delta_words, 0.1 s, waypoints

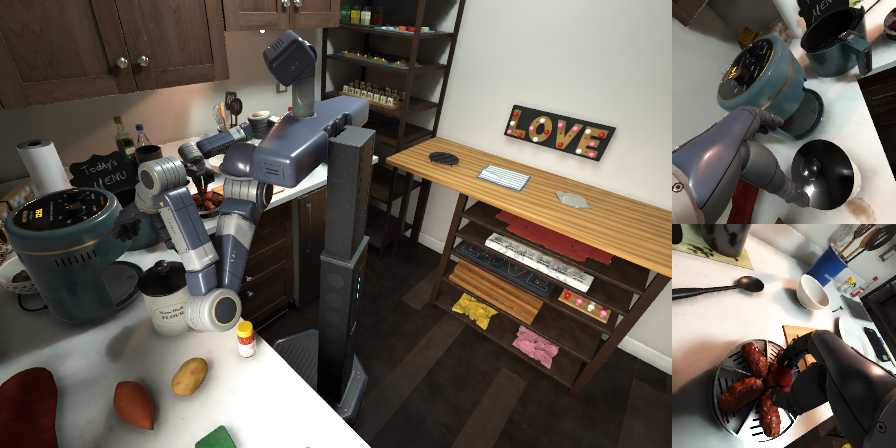R -514 717 1255, 0 100 0, -14 0 99, 34, tips 14 22 124, 23 71 125, 6 71 125, -10 40 62, -22 40 56. L -431 536 689, 0 100 0, 93 0 -37, 96, tips 15 12 123, 21 -106 124, 4 -106 125, -13 -107 122, -28 -104 102. Base. Camera 818, 3 56 83, 100 -5 0

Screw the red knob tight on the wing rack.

R down 1 ccw 25 open 1t499499500i500500500m500500500r500501503l500500501 L away 1 tipaway 0 B500500500
